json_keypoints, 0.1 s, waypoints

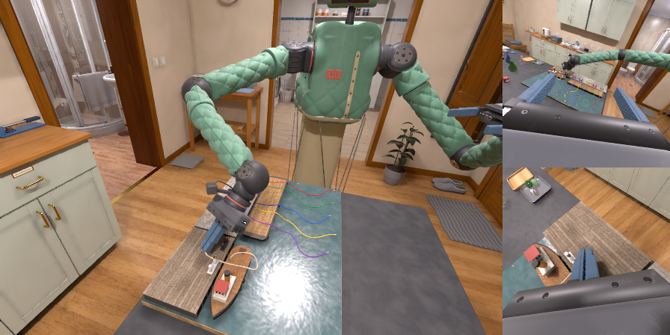R 977 -420 878, 53 -46 -71, -66 -75 0, 2. L 712 220 1166, 15 -99 -7, -99 -15 3, 110. Camera 1370 -260 1348, -86 -11 -50, -15 99 2
{"right": {"points": [912.4, -364.3, 962.3, 983.6, -411.9, 877.6, 969.4, -428.1, 877.5]}, "left": {"points": [693.5, 338.7, 1174.2, 647.5, 210.3, 1167.9, 775.9, 230.4, 1163.4]}}

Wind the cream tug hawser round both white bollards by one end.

{"right": {"points": [921.0, -408.9, 954.9, 995.3, -452.8, 870.7, 981.1, -470.9, 870.8]}, "left": {"points": [693.6, 338.0, 1174.1, 647.6, 209.7, 1167.8, 776.0, 229.7, 1163.5]}}
